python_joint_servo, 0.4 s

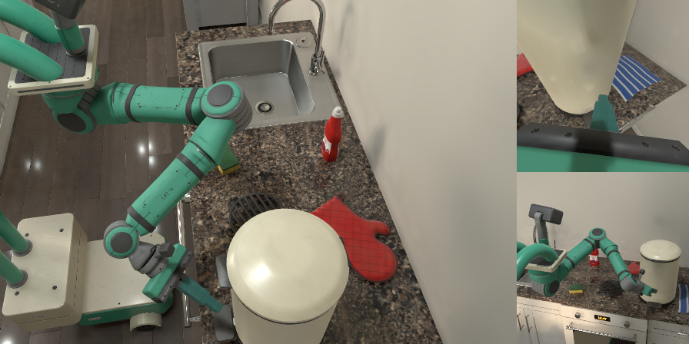R joints 19 104 101 126 134 94 -115, 357 -553 1070, 67 -45 -59, -56 -83 0, 0. Camera 392 -928 2085, 10 59 -80, 99 -17 1
arm.servo_j([0.332, 1.823, 1.758, 2.203, 2.339, 1.647, -2.006])
arm.gripper.move(0.000)

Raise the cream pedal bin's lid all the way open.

arm.servo_j([0.337, 1.940, 1.598, 2.159, 2.162, 1.722, -1.959])
